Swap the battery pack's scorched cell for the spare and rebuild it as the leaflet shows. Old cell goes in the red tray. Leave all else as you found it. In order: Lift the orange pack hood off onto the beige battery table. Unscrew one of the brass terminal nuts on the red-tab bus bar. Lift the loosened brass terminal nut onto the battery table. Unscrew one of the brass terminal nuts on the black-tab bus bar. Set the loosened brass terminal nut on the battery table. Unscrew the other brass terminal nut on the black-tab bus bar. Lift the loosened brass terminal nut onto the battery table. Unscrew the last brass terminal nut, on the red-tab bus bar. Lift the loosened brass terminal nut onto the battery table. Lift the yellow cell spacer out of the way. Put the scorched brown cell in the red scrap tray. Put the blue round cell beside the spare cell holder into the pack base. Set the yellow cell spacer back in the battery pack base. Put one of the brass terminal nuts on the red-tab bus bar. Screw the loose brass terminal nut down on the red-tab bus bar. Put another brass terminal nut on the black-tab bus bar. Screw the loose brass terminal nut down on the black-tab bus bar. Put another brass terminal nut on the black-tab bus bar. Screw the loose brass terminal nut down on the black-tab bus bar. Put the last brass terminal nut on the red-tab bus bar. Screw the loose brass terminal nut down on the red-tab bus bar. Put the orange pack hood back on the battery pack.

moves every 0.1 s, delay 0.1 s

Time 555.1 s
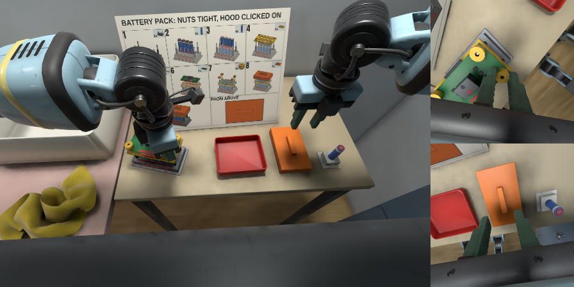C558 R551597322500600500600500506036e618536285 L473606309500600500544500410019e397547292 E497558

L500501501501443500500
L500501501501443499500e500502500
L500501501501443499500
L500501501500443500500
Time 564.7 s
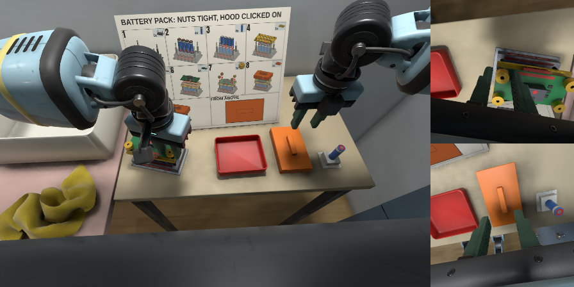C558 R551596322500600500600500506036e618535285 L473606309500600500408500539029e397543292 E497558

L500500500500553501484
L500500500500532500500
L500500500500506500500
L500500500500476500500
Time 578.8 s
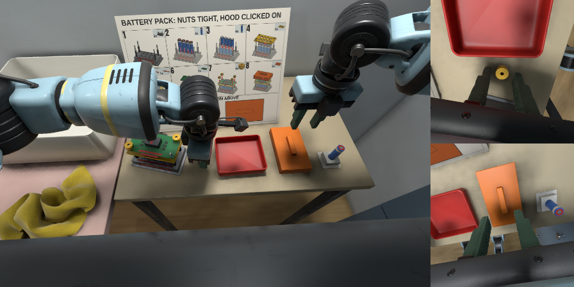C558 R551597322500600500600500506036e618536285 L493620314500600500484500401032e417556298 E497558

L499452500500534501500
L496459501500541501500
L493473503500545500500
L489487505499547500500
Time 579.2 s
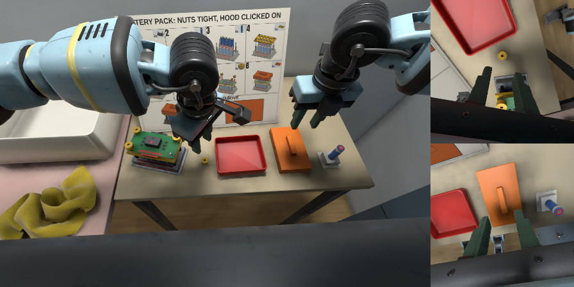C558 R551597322500600500600500506036e618536285 L491602314500600500437500423032e415545299 E497558

L486496506499549501500
L485500506500549501500
L485501506500549500500
L485501506500550500500e488496496
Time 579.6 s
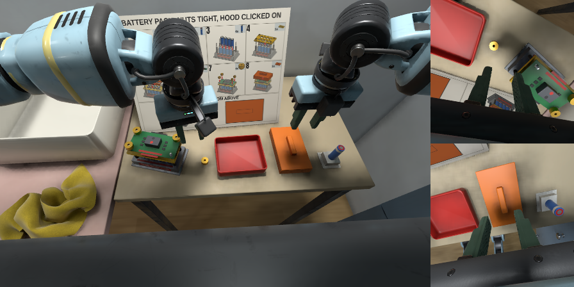C558 R551597322500600500600500506036e618536285 L486600316500600500401500485032e411543298 E497558

L485501506500550501500
L485500506500550501500
L485501505500550501500
L487501504500542500500
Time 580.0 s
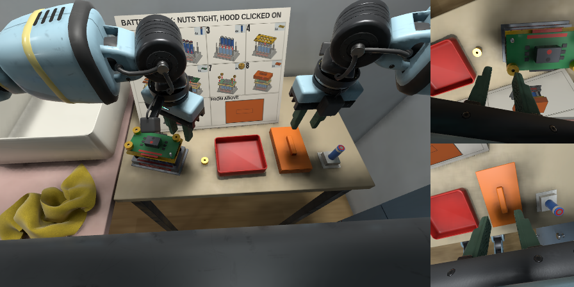C558 R551597322500600500600500506036e618536285 L479600319500600500417500556032e405542296 E497558

L490501503500531500500
L495500502500518500500
hold
hold
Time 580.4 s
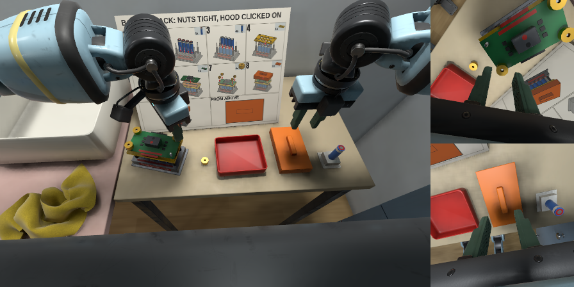C558 R551597322500600500600500506036e619536285 L476600320501600500446500584032e402542294 E497558

L500503500
L500507500
L500510500
L500511500
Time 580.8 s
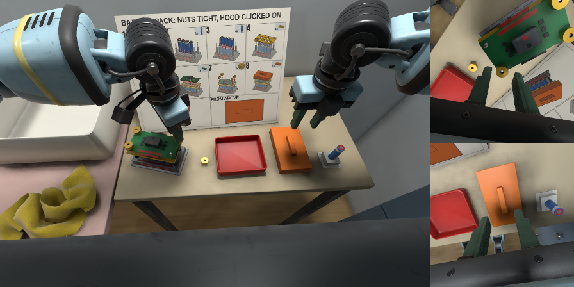C558 R551597322500600500600500506036e618536285 L476602320500600500446500584032e402543294 E497558

L500510500
L500507500500500500478
hold
hold
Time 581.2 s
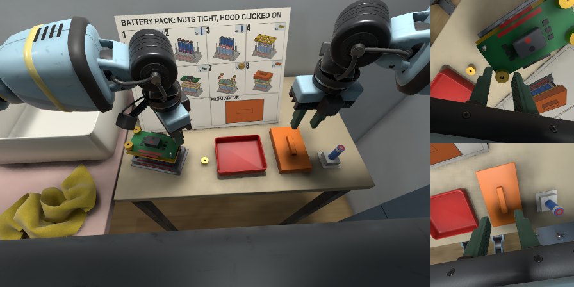C558 R551597322500600500600500506036e618536285 L476606320500600500446500584022e402545294 E497558

hold
L500500501500496500500
L500500501500476500500
L500500501500454500500e500499500
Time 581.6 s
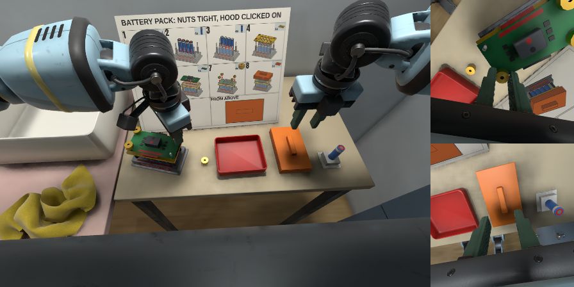C558 R551597322500600500600500506036e618536285 L476606320500600500440500580019e402545294 E497558

L500500501500444500500
L500500501500443500500
L500500501500443499500
L500500501501443499500
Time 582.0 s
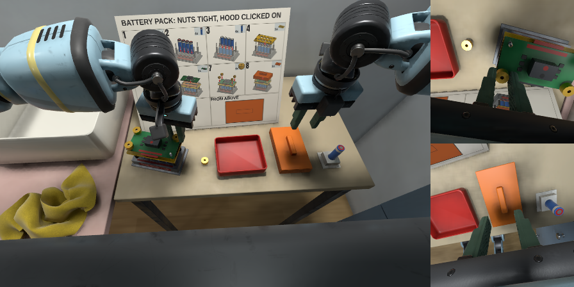C558 R551597322500600500600500506036e618536285 L476606320500600499401500511019e403546295 E497558

L499500501501443500500e500499500
L499500501500442500500
L499500501500442499500
L499500501501442499500
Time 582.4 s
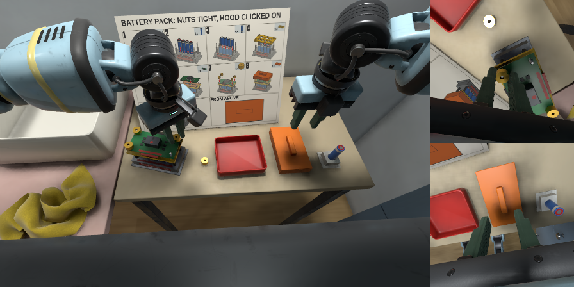C558 R551597322500600500600500506036e618536285 L476606320500600499427499431019e403547295 E497558

L499500501501442500500
L499500501500443500500
L499500500500443500500
L499500500500443500500e500500500
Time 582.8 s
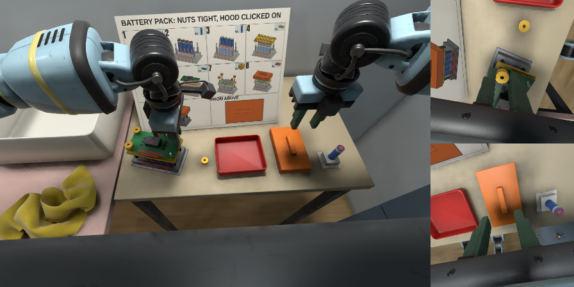C558 R551597322500600500600500506036e618536285 L476606321500600500505500400019e402549294 E497558

L499500500500442500500
L499500500500442500500
L499500500500443500500
L499500500500443500500
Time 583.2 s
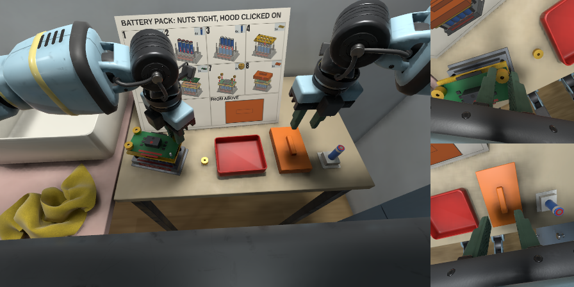C558 R551597322500600500600500506036e618536285 L476606321500600500579500439019e402550294 E497558

L499500500500442500500
L499501500501443500500
L499501500501443500500
L499501500500442499500e499502499
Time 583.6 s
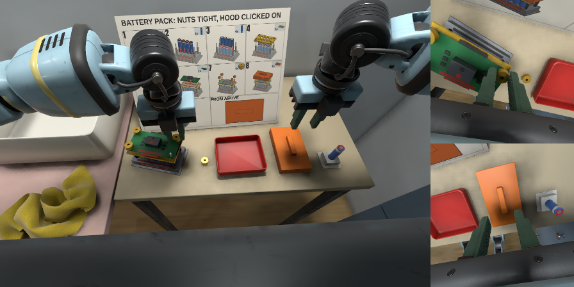C558 R551597322500600500600500506036e618536285 L476606321500600500598500521019e403552294 E497558

L500501500500442499500
L500501500500443499500
L500501500500443500500
L500501500500447500500
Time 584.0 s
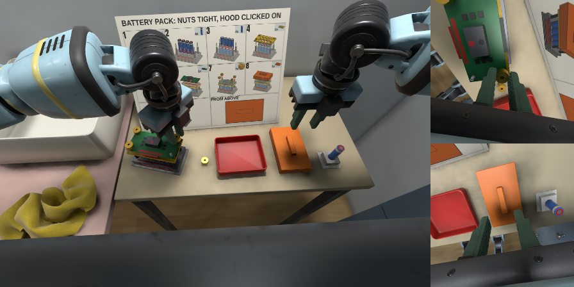C558 R551597322500600500600500506036e618536285 L476606321500600500547500588019e403554294 E497558

L500501500500467500500
L500501500500488500500
hold
hold
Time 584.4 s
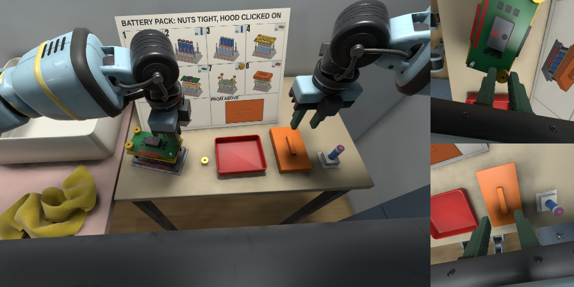C558 R551597322500600500600500506036e618536285 L476606321500600500509500600019e403556294 E497558

L500501500500524500515
L500501500500548500510
L500500500500557500500e498492501
L500499500500558500500
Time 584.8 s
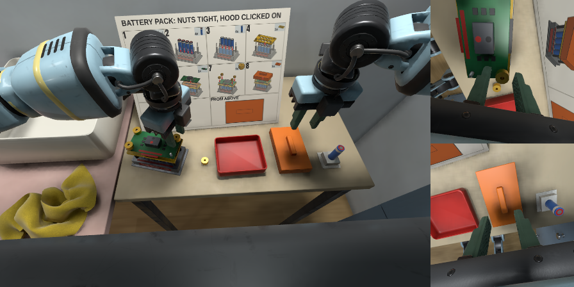C558 R551597322500600500600500506036e618536285 L476607320500600500552500586029e403555293 E497558

L500499500500557500500
L500500500500557500500
L500500500500557500500
L500500500500557501500
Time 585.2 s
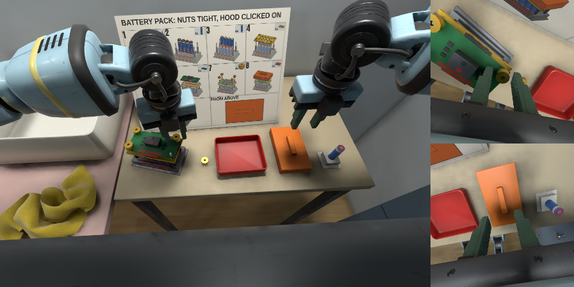C558 R551596322500600500600500506036e618536285 L475606320500600500599500516029e402552294 E497558

L500500500500557501500e500493501
L500500500500558500500
L500500500500558500500
L500500500500557500500
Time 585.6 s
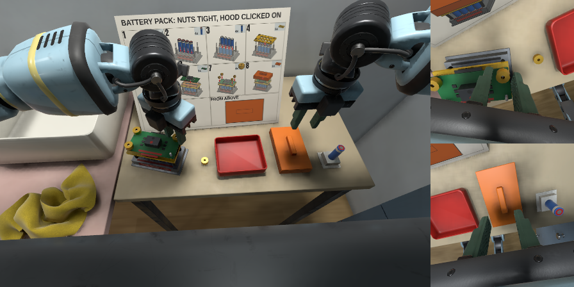C558 R551597322500600500600500506036e618536285 L475606320500600500576500435029e402550294 E497558

L500499500500557501500
L500500500500557501500
L501500500499558500500e501493501
L500500500499557500500
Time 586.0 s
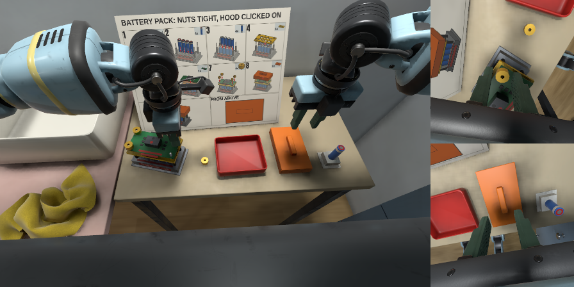C558 R551597322500600500600500506036e618536285 L475606320500600500500500400029e402549294 E497558

L500500500500557500500
L500500500500557500500
L500499500500558500500
L500500500500557501500
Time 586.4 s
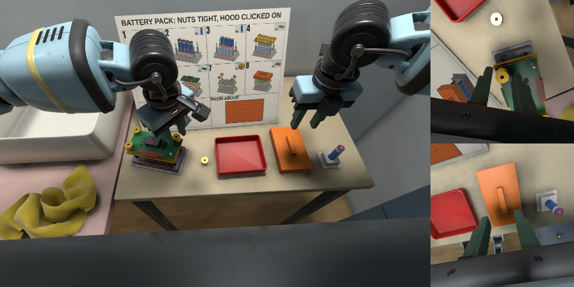C558 R551597322500600500600500506036e618536285 L476606321500600500424500435029e402547294 E497558

L500501500500557501500
L500500500500558500500
L500500500500558500500e499494500
L500500500500557501500
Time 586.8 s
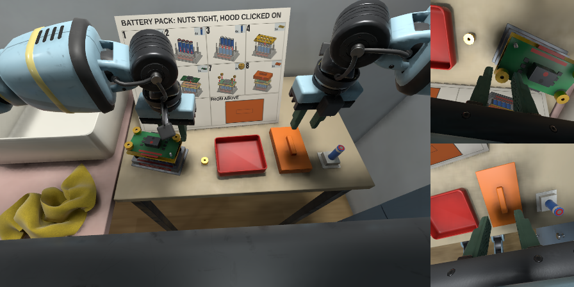C558 R551597322500600500600500506036e618536285 L475606320500600500401500516029e402546294 E497558

L500500500500557501500
L500500500500553500484
L500500500500532500500
L500500500500505500500
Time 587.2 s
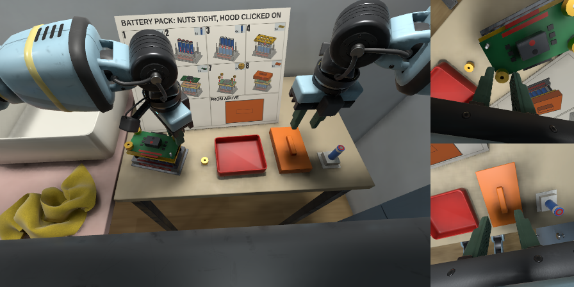C558 R551597322500600500600500506036e618536285 L476606320500600500442500581019e402545294 E497558

L500500500500476500500
L500500500500454500500
L500500500500445500491e500500500
L500500500500443500500
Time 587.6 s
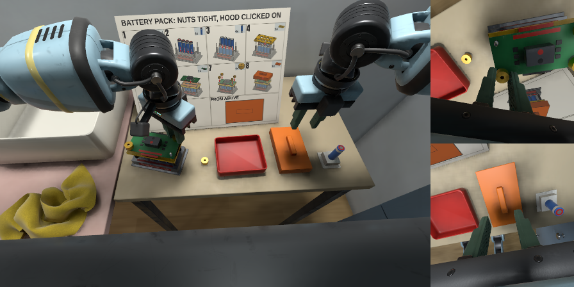C558 R551597322500600500600500506036e618536285 L476606320500600500413500549019e402546294 E497558

L500500500500443500500
L500500500500443499500
L500500500500443499500
L499500500500442499500
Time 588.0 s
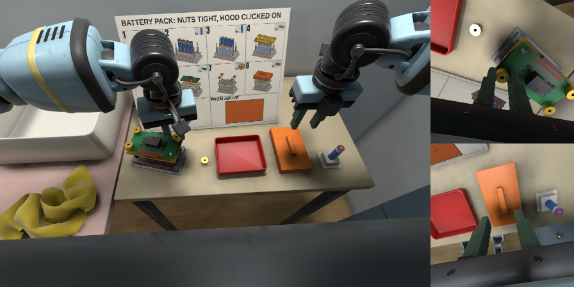C558 R551597322500600500600500506036e618536285 L476606320500600500406500466019e403546294 E497558

L499500500500442500500e500500500
L499500500501443500500
L499500500501443500500
L499500500500443499500
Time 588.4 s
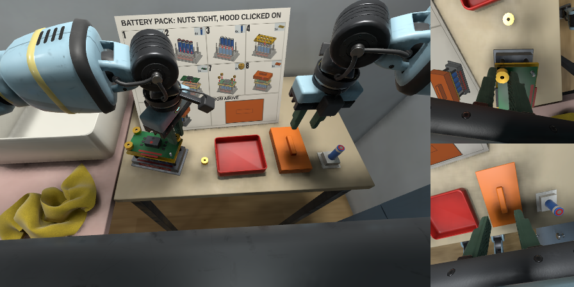C558 R551597322500600500600500506036e618536285 L476606321500600500465500406019e402547294 E497558

L499500500500443499500
L499500500500443500500
L499500500500443500500e501501500
L499500500500443500500
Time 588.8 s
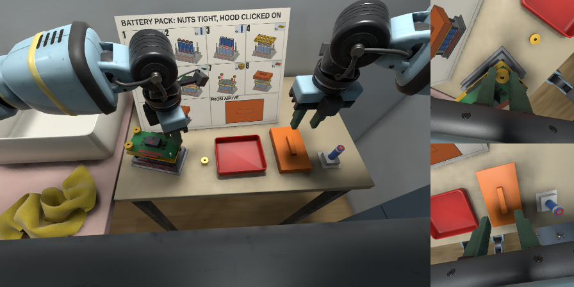C558 R551597322500600500600500506036e618536285 L476606321500600500548500412019e402550294 E497558

L499500500500443500500
L499500500500443500500
L499500500500443500500
L499500500500443500500e500502500
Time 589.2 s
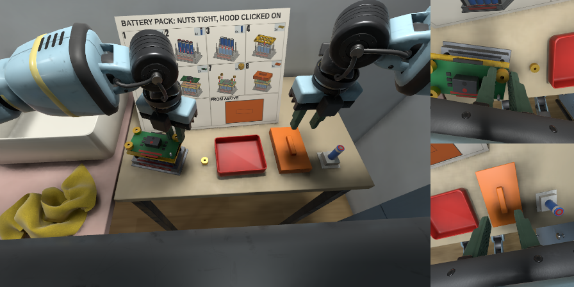C558 R551597322500600500600500506036e618536285 L476606321500600500598500479019e402551294 E497558

L499500500500443500500
L499500500500443499500
L499500500500443499500
L499500500500443500500
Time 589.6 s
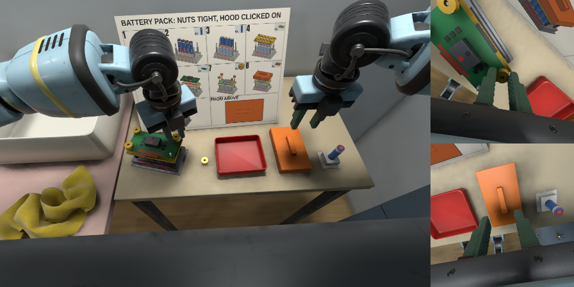C558 R551597322500600500600500506036e618536285 L476606321500600500580500560019e402553294 E497558

L500501500500443500500
L500501500500447500500e500502500
L499501500500466500500
hold
